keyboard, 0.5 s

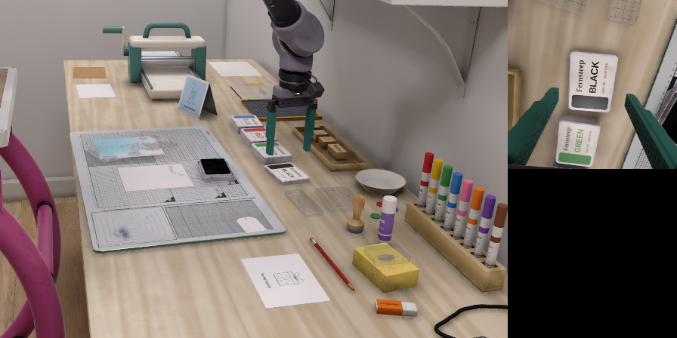R 106 499 1352, 0 100 0, -91 0 -41, 80. Camera 1328, 2 38 92, 100 -6 0

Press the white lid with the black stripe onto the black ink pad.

> d1 f32
